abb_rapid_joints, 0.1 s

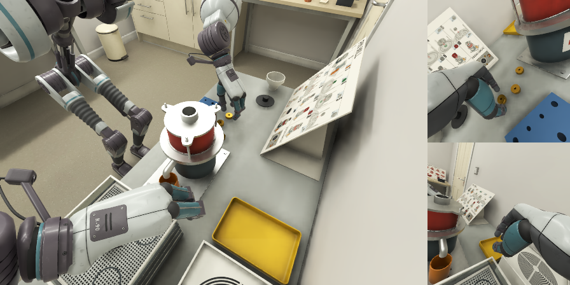R joints -39 115 69 83 153 -41 -52, 857 -357 180, 15 46 -88, 69 58 43, 15, tips 21 40 153, 30 76 154, 6 75 154. L joints 138 44 -112 115 57 -54 66, 749 79 34, 0 0 -100, -95 32 0, 25, tips 21 -27 153, 22 -89 155, 9 -54 93. Torso joints 286. Base. Camera 978 -442 540, -31 55 -77, 86 50 1
T_ROB_R: MoveAbsJ [-38.8,115.2,69.2,82.8,153.1,-40.6,-51.7], vmax, fine, tool0;
T_ROB_R: g_MoveTo 14.7;
T_ROB_R: Set_thumb [21.4,40.3,153.4];
T_ROB_R: Set_index [29.7,75.6,154.2];
T_ROB_R: Set_middle [6.0,75.3,154.1];
T_ROB_L: MoveAbsJ [137.5,44.0,-111.6,115.0,57.0,-54.2,66.0], vmax, fine, tool0;
T_ROB_L: g_MoveTo 24.6;
T_ROB_L: Set_thumb [21.2,-26.7,153.4];
T_ROB_L: Set_index [22.1,-89.1,154.6];
T_ROB_L: Set_middle [8.7,-54.2,93.2];
Set_torso [285.8];
Set_base [0.0,0.0,0.0];

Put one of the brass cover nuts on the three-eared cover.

T_ROB_R: g_MoveTo 14.8;
T_ROB_R: Set_thumb [21.6,40.3,153.4];
T_ROB_R: Set_index [29.7,75.5,153.9];
T_ROB_R: Set_middle [6.0,75.6,154.4];
T_ROB_L: MoveAbsJ [136.4,44.0,-111.6,114.8,55.7,-54.0,66.6], vmax, fine, tool0;
T_ROB_L: g_MoveTo 22.3;
T_ROB_L: Set_thumb [21.2,-29.7,153.4];
T_ROB_L: Set_index [22.4,-89.0,154.5];
T_ROB_L: Set_middle [8.7,-54.2,93.3];
Set_base [0.0,-0.1,0.0];
